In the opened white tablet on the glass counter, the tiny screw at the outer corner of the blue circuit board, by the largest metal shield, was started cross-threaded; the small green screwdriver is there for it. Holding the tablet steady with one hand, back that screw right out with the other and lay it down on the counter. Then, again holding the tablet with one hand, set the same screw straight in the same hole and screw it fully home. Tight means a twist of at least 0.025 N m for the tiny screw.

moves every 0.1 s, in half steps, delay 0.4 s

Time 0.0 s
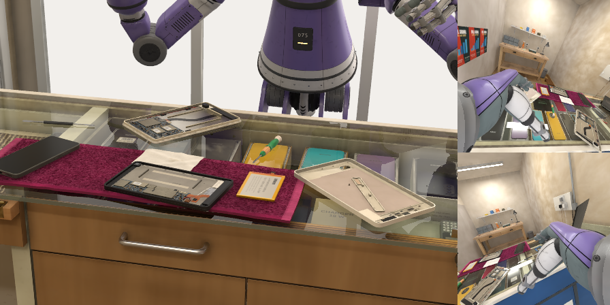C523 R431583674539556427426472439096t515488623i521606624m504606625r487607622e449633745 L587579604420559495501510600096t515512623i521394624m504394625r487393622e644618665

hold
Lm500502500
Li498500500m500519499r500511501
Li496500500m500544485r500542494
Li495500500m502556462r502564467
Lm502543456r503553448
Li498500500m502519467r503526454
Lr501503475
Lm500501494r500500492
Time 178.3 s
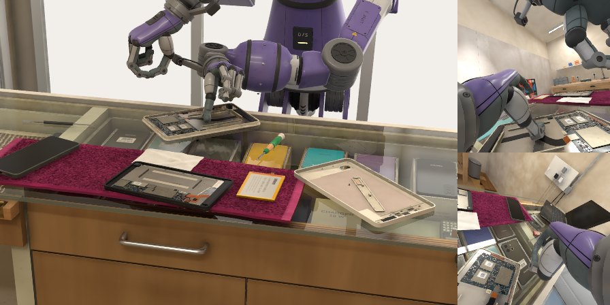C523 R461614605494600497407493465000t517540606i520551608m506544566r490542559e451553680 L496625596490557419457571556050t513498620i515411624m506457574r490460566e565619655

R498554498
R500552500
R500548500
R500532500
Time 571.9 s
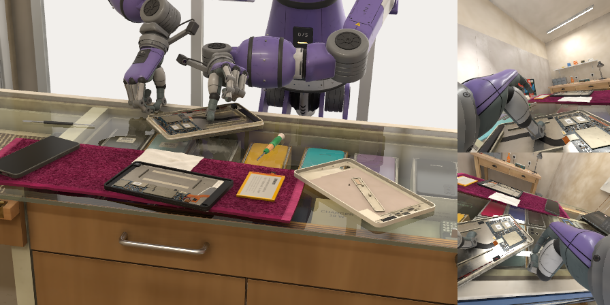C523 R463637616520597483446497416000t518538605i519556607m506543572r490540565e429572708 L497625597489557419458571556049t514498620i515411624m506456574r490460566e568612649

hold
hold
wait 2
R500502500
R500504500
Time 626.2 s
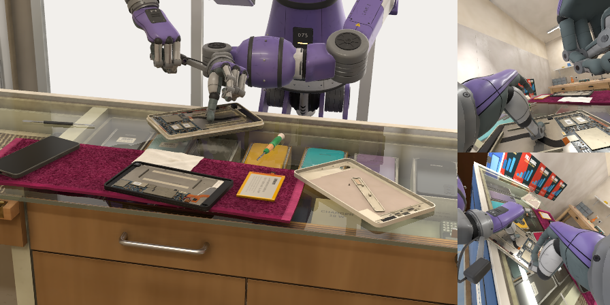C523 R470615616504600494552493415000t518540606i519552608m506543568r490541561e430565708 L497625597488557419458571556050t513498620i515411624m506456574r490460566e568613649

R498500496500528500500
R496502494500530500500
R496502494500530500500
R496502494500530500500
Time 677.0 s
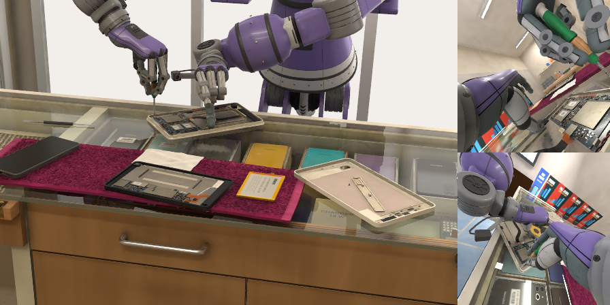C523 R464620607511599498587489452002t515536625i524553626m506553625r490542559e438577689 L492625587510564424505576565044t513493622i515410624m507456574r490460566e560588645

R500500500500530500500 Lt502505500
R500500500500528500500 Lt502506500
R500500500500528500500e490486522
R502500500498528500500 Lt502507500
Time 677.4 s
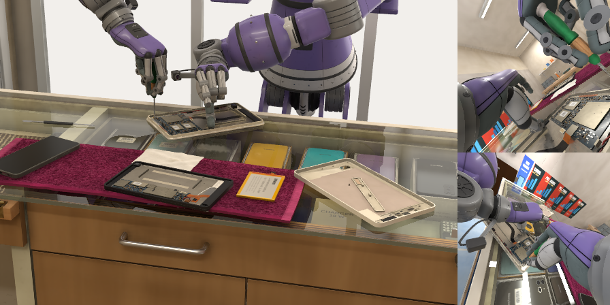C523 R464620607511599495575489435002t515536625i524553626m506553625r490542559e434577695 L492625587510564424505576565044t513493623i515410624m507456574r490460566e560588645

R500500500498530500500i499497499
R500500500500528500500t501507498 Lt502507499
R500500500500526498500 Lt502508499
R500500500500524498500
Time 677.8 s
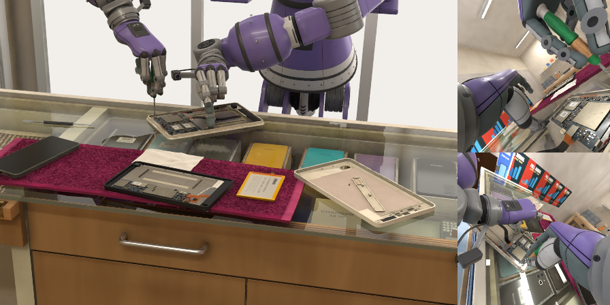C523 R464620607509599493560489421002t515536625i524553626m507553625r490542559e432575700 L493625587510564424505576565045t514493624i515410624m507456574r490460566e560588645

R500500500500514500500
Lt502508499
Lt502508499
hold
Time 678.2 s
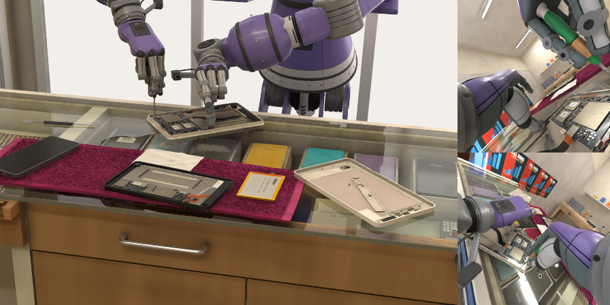C523 R464620607508599491543488411003t514536625i524553626m507554626r490542559e430573703 L493625587510564424505576565046t514494623i515410624m507456574r490460566e560588645

hold
R500502500500514500500 Lt501506499
R500502500500528500500 Lt501505499
R500502502500540500500
R500502500500546500500e500482502 Lt500504500
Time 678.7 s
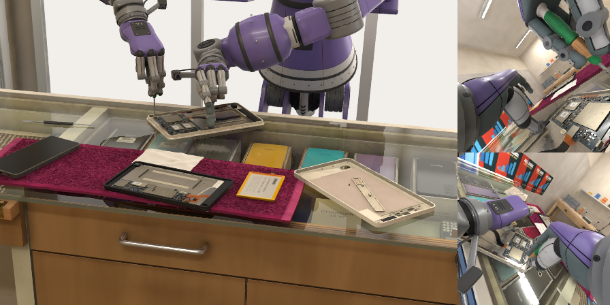C523 R464620607508599491539489409003t514536625i524553626m507554626r490542559e430572704 L493625587510564424505576565047t514495623i515410624m507456574r490460566e560588645

R502502500500550500500 Lt500503500
R502502500500552500500t502508497i499496498m499497498 Lt499502500
R500502500500548500500i499495498 Lt499502499
R500500498500544500500m500496498r500500499 Lt499501499
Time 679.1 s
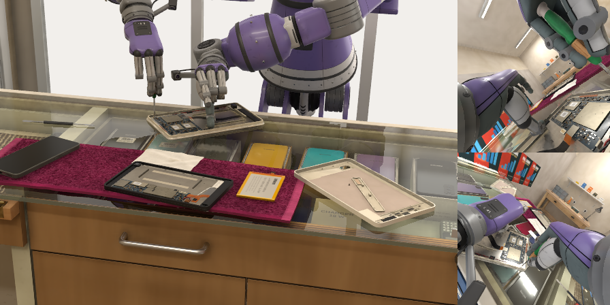C523 R464620607505599490519489403002t514536625i524554626m507554626r490542559e430571705 L493625587510564424505576565047t514495622i515410624m507456574r490460566e560588645

R502500498500532500500t502507498i499496499m500497499 Lt499500499
R502500500500520500500
R500500500500510500500t502506498i499497499m500498499
Rr500500501 Lt499500500
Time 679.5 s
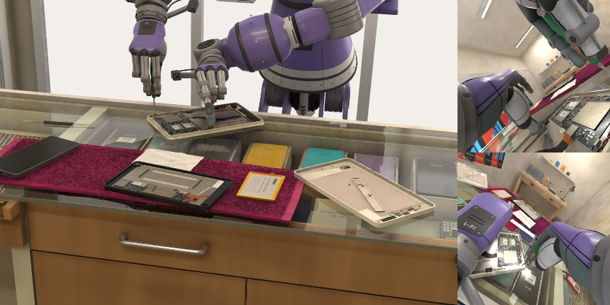C523 R464620607501599488484489402002t515537624i524553626m506553625r490542559e430569704 L492625587510564424505576565046t514494622i515410624m507456574r490460566e560588645

Lt501501502
Lt502502502
Lt502502502
Lt501503501
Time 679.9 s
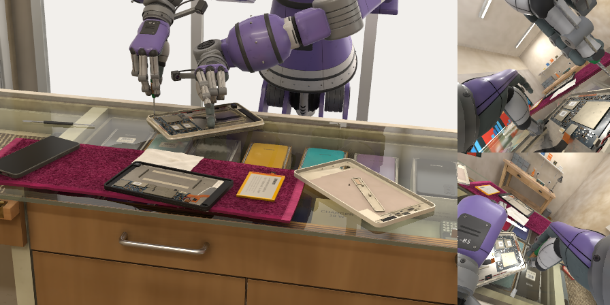C523 R464620607500599488471488405002t515536624i524553626m506553625r490542558e432569701 L492625587510564424505576565045t513494621i515410624m507456574r490460566e560588645

hold
Lt501504500
R500500500500502500500 Lt501505500
R500500500500518500500
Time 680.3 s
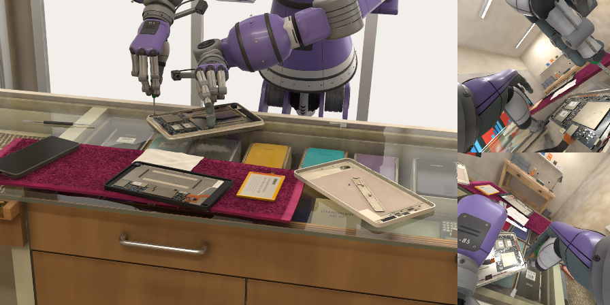C523 R464620607500599488471488405002t515536624i524553626m506554625r490542559e432569701 L493625587510564424505576565045t513493623i515410624m507456574r490460566e560588645

R502502500500536500500e512490474 Lt501506500
R502502498500548500500
R502502498500556500500 Lt502506500
R500502500500560500500t502508498i499496498 Lt502507500
R500502500500558500500m500497499e535488445 Lt502507499
R500502498502550500500t502509498r500500499
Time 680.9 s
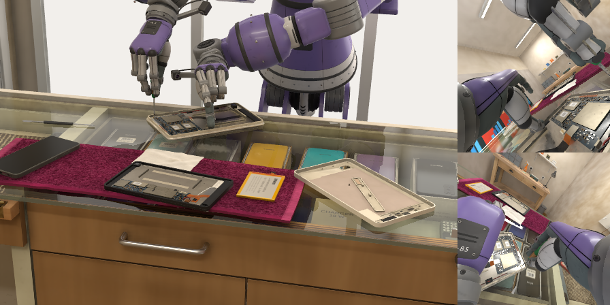C523 R464620607498599488459488409002t515536624i524553626m506554625r490542559e433568699 L492625587510564424505576565045t513493623i515410624m507456574r490460566e560588645

R502502498502538500500i499495499 Lt502507499
R500502500500522500500 Lt502507499
R500502500r500500499 Lt502507499
hold
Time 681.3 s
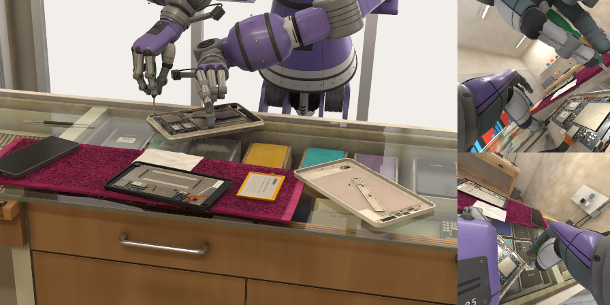C523 R464620607494599489427488433002t515536624i524553626m506554625r490542559e439566689 L493625587510564424505576565046t514494624i515410624m507456574r490460566e560588645

Lt501506500
Lt501505500
Lt501504500
Lt500503500
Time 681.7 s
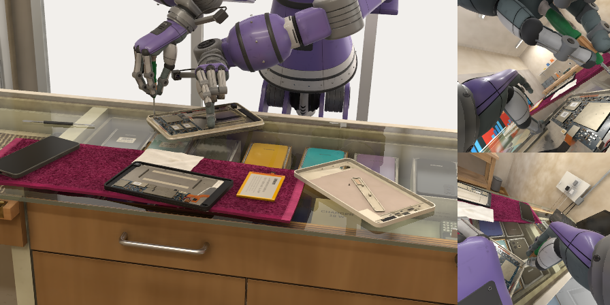C523 R464620607492599491416489447002t515537625i525553626m507554625r490542558e442565684 L493625587510564424505576565047t514495622i515410624m507456574r490460566e560588645

Lt500502499
Rt503509497i498495498m499496498
Rt503510497r500501499 Lt499502499
R500504498t502507498i499496499m500497499 Lt500501500
Rt501502500i500499500m500499500r499500500 Lt499500500
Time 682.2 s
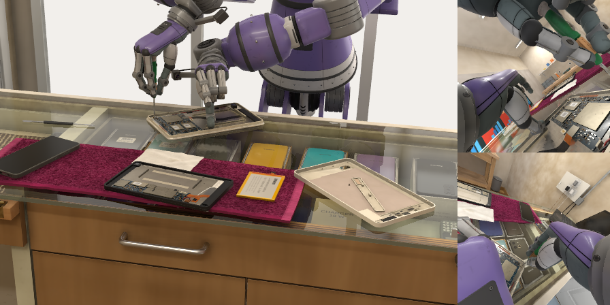C523 R464620607492599491416488447002t515537625i525553626m507554625r490542557e442565684 L493625587510564424505576565046t514495623i515410624m507456574r490460566e560588645

Rt500499500i500501500m501501500r500499501 Lt499499500
Rt500499500i500501500m500502500
Rt500498500i500503500m500503500 Lt499499500
Rt500498500i500503500m500503500 Lt500501501
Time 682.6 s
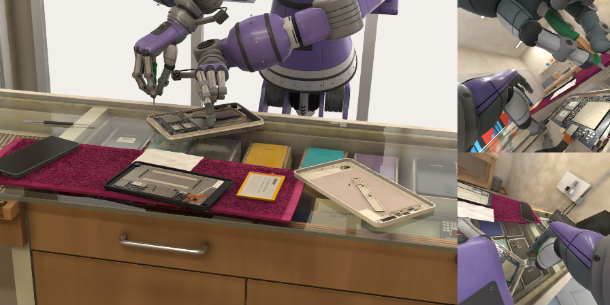C523 R464620607492599491416489447002t515537625i525553626m506554625r490543557e442566684 L492625587510564424505576565045t513494622i515410624m507456574r490460566e560588645

Rt500495500i500507500m500506500r500500501 Lt502503502
Rt500496500i499507500r500499504
Rt501499500i499505500r500499505 Lt501504501
Ri499502499m500501500r500499506
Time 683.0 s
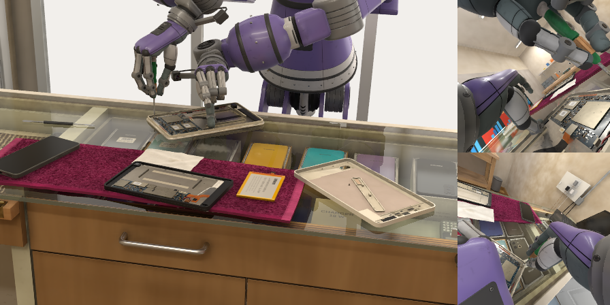C523 R464620607492599491416489447006t514534625i525555626m506556626r490542558e442566684 L492625587510564424505576565044t513493622i515410624m507456574r490460566e560588645

R498502500502494500500i500500499 Lt501505500
R498504500502460500500t500501500r500499503 Lt501506500
R498504502500422500500e451508569 Lt502506500
R496504504500402500500 Lt502507499
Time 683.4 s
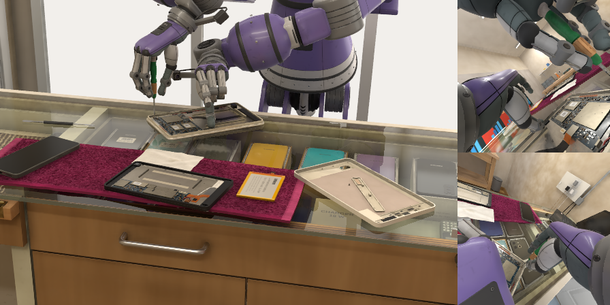C523 R464620607492599491416488447015t515531625i524561626m506561625r490541562e442566684 L493625587510564424505576565044t513493624i515410624m507456574r490460566e560588645

R496504502500398500500r500500501
R496504500500406498500e467512562 Lt501507499
R496504500500412498500 Lt501507499
R496504500500420498500e488502524 Lt502507499
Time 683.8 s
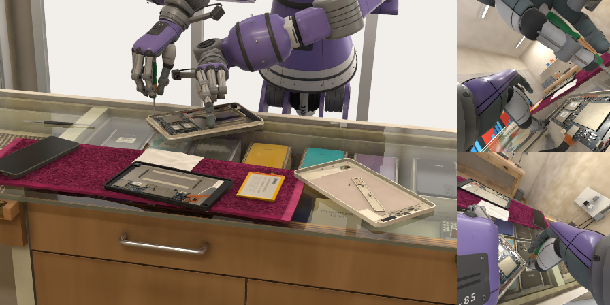C523 R464620607496599489441489420014t515532625i524561625m506561625r490540565e438566691 L493625587510564424505576565045t513493624i515410624m507456574r490460566e560588645

R494504498498424500500 Lt503508499
R494504496498426500500
R496504496500424500500e506540478 Lt503506500
R498502496500418498500e513556460 Lt503506500
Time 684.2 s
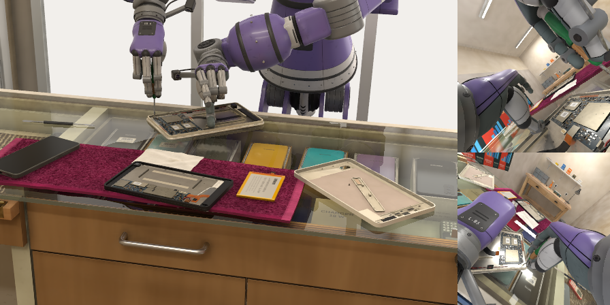C523 R464620607503599490502490401014t515532625i524561625m506561625r490540566e430569704 L493625587510564424505576565046t514494623i515410624m507456574r490460566e560588645

R498504496500412498500 Lt503505500
R498504496500404498500 Lt502504500
R502502496500414498500 Lt502503499
R502504498500450498500 Lt501503499
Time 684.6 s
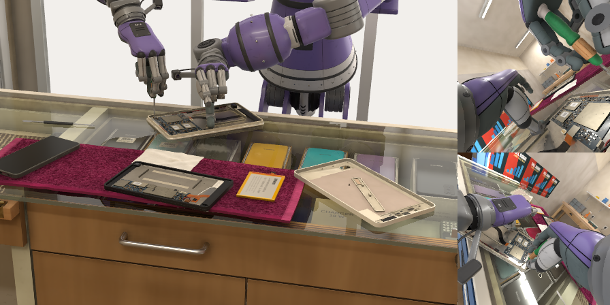C523 R464620607508599493553490416014t515532625i524561625m506561625r490540566e430572703 L493625587510564424505576565047t515495622i515410624m507456574r490460566e560588645

Lt501502499
R498502502 Lt500501500
Rt500506500i500496500m500495500 Lt499500500
Lt499499500
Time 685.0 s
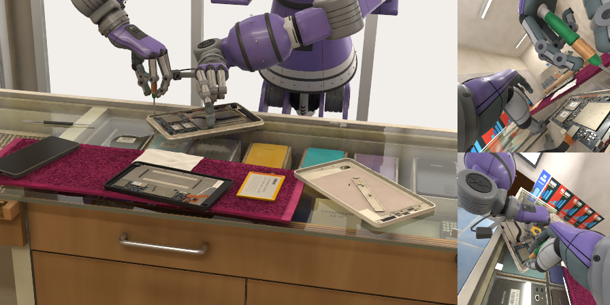C523 R464620607512599498591488460014t515532625i524561625m506561625r490540566e438579688 L493625587510564424505576565046t515495622i515410624m507456574r490460566e560588644

Rt500507500i500495500m500495500 Lt498499500
Rt500501499i500495500m500494500 Lt498499499
Ri500495500m500494500
R502504498500498500500i500495500 Lt501503501
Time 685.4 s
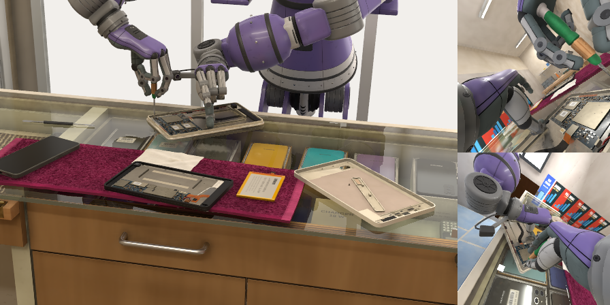C523 R464620607512599499592488463010t515535625i524560625m506559626r490540566e440579686 L493625587510564424505576565045t515494622i515410624m507456574r490460566e560588644

R500504500t500508498i499499499m500499498 Lt502503502
Rt501513497i499499499m499499498r500500497
R498504500500516502500t501515496i499499498m499498497 Lt500503501
R498504500500554502500t501512497i499497499r500500497
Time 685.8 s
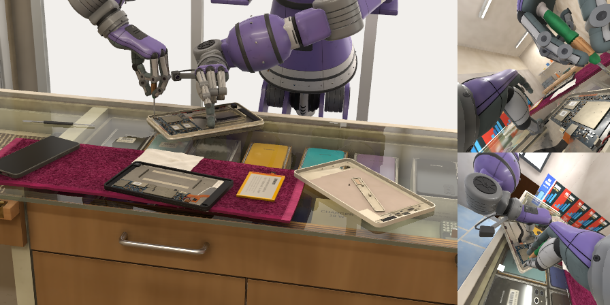C523 R464620607512599499592488463004t515535625i524555626m507553626r490540566e440579686 L493625587510564424505576565044t513492621i515410624m507456574r490460566e560588645

R500502502500584500500r500500497e449486585 Lt500504501
R500502504500590498500t501510497i499496498m500497499r500500497 Lt502505501
R502504502498586498500i499495498r500500497 Lt502506500
R502504500498584498500
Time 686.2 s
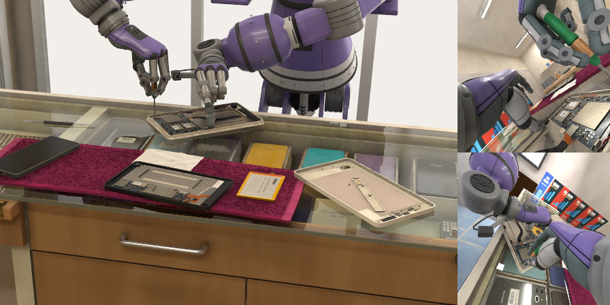C523 R464620607511599498589489456002t515538625i524555625m506554625r490540564e439579687 L492625587510564424505576565044t513493623i515410624m507456574r490460566e560588645

R502504502498580498500r500501497 Lt501507499
R502504500500578500500 Lt501507499
R502504500500582500500 Lt501508499
R502504498500586500500m500496498r500501498
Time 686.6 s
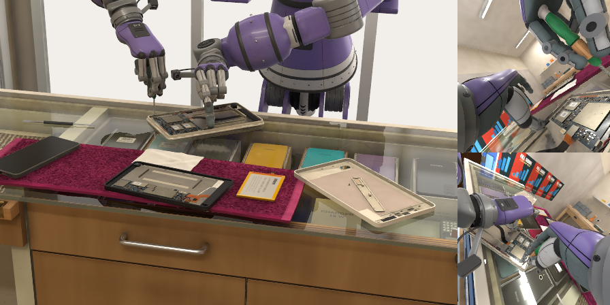C523 R464620607507599492545490411002t515538625i524555625m506554625r490540560e431576702 L493625587510564424505576565044t514493624i515410624m507456574r490460566e560588645

R502504498500590500500
R502504498500600502500e535490427 Lt501508499
R502502496500604502500r500501499 Lt502508499
R502502496500600502500
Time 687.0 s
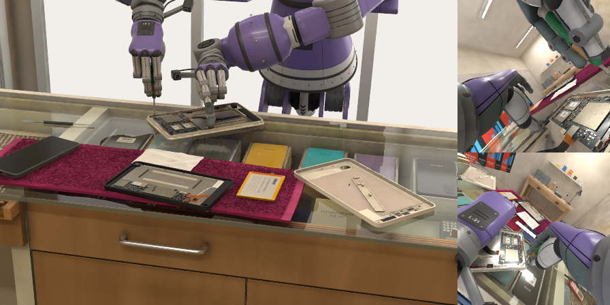C523 R464620607503599489490489401002t514538625i524555625m506554625r490541558e430573705 L493625587510564424505576565045t514494623i515410624m507456574r490460566e560588645

R500502498500566502500e541494441
Lt502506500
hold
Lt502504499
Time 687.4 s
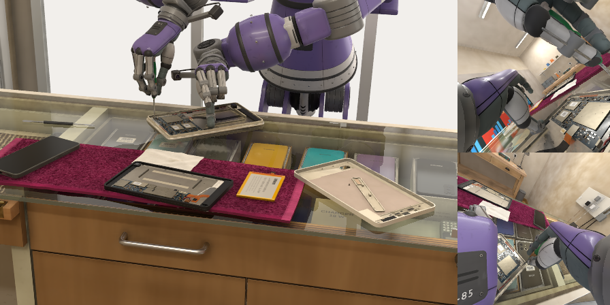C523 R464620607495599489428489431002t514538625i524555625m506554625r490542556e436572692 L493625587510564424505576565046t514495623i515410624m507456574r490460566e560588645

Lt501504499
Rt502508498i499497499m500497499 Lt501504499
Rt501503500i500499500m500499500 Lt500503500
Rt500499500i500501500m500501500 Lt500502500
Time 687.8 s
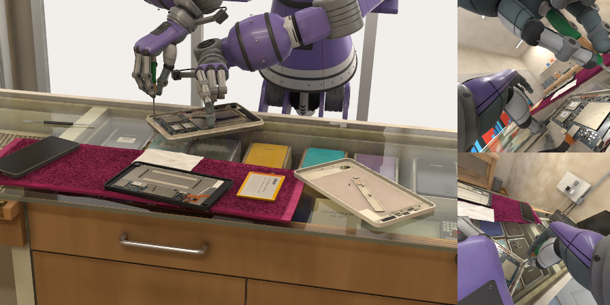C523 R464620607493599490416489447002t514538625i524555625m506554625r490543556e441571684 L493625587510564424505576565046t515495623i515410624m507456574r490460566e560588645

Rt500499500i500501500
Rt500498500i500502500m500502500 Lt499501499
Rt500498500i500503500m500503500
Rt500496499i500505500m500506500r500499502
